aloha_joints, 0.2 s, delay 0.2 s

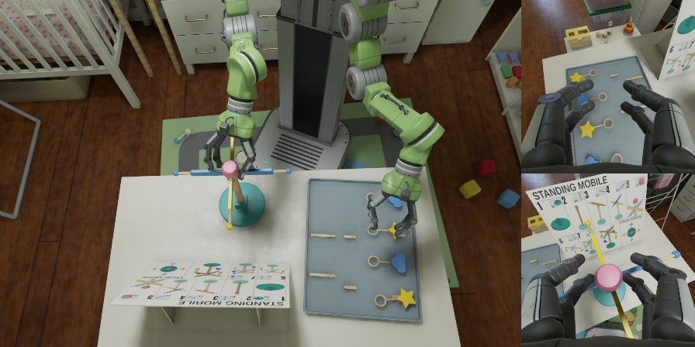R joints -33 -22 73 78 13 -105 144, 556 8 306, 71 6 -70, 8 -100 0, 65, tips 18 -41 147, 18 40 147, -18 30 150, -18 -30 150. L joints 40 -13 35 103 57 -104 95, 512 424 214, 71 6 -70, 9 -100 1, 42, tips 19 29 146, 18 -29 147, -18 -29 146, -18 28 146. Torso joints 783. Base. Camera 871 306 1201, -34 -22 -91, -42 91 -7
[0.696, -0.227, 0.613, 1.800, 0.991, -1.815, 1.656, 0.33, 0.019, 0.029, 0.146, 0.018, -0.029, 0.147, -0.018, -0.029, 0.146, -0.018, 0.028, 0.146, -0.570, -0.385, 1.277, 1.356, 0.234, -1.829, 2.520, 0.51, 0.018, -0.041, 0.147, 0.018, 0.040, 0.147, -0.018, 0.030, 0.150, -0.018, -0.030, 0.150, 0.783, 0.000, 0.000, 0.000]

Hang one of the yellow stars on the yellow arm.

[0.696, -0.227, 0.613, 1.800, 0.991, -1.815, 1.656, 0.33, 0.019, 0.029, 0.146, 0.018, -0.029, 0.147, -0.018, -0.028, 0.146, -0.018, 0.028, 0.146, -0.566, -0.350, 1.324, 1.326, 0.270, -1.895, 2.532, 0.46, 0.018, -0.037, 0.147, 0.018, 0.036, 0.147, -0.018, 0.036, 0.147, -0.018, -0.036, 0.147, 0.783, 0.000, 0.000, 0.000]
